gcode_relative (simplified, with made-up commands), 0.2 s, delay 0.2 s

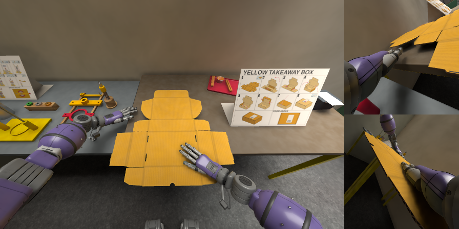R 345 -113 721, 44 30 -85, 52 68 51, 31, tips 55 105 73, 27 146 94, 4 155 100, -18 146 96. L 575 270 743, 19 -34 -92, -69 62 -37, 30, tips 56 -104 75, 27 -143 97, 4 -153 102, -17 -145 97. Base. Head -1 50. Camera 159 -1 1319, 65 -1 -76, -1 -100 0

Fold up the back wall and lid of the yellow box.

T1 G91 G1 X5.8 Y0.4 Z-0.8 A0.0 B-5.1 C0.0 S28.2
T1 M100 (thumb) 1.0 -0.4 0.0
T1 M100 (index) -0.1 -1.0 1.0
T1 M100 (ring) -0.1 -1.0 0.5
T2 G91 G1 X0.0 Y0.0 Z0.0 A0.0 B0.0 C0.0 S29.1
